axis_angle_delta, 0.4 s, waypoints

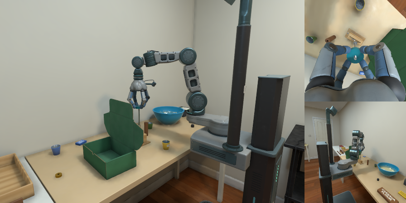R 486 247 260, 0 0 -100, 25 97 0, 42, tips 0 -30 156, 30 0 156, 0 31 157, -31 0 156. Base. Camera -332 977 504, 68 -71 -20, -72 -69 0

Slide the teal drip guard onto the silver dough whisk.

position: 0.1 0.1 -5.8; rotation: -0.92 0.39 -0.01 0.2; gripper: 2.8; thumb: 0.0 1.2 -0.4; index: -1.8 0.0 -0.8; middle: 0.0 -1.9 -0.8; ring: 1.9 0.0 -0.8
base: 0.0 0.0 0.0
